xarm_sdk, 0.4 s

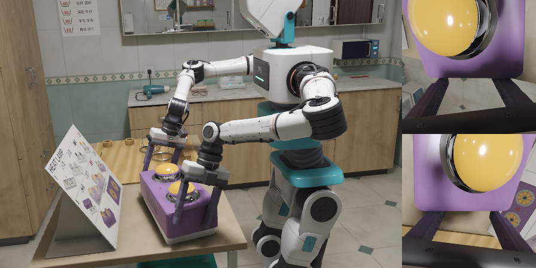R 536 33 75, 34 1 -94, 90 27 33, 85. L 445 378 71, 32 15 -94, -91 -21 -34, 84. Base. Camera 519 1317 625, -11 -95 -30, -99 13 -4
right.set_servo_cartesian([536.0, 33.2, 74.9, 160.5, 4.6, 104.9])
right.set_gripper_position(566)
left.set_servo_cartesian([445.0, 378.3, 70.8, -159.8, 4.1, -75.4])
left.set_gripper_position(560)
base.move(0.0, 0.0, 0.0)

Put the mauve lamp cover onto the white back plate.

right.set_servo_cartesian([530.0, 47.6, 75.9, 160.3, 4.0, 104.4])
right.set_gripper_position(565)
left.set_servo_cartesian([447.7, 365.5, 72.7, -159.8, 3.9, -75.2])
left.set_gripper_position(562)
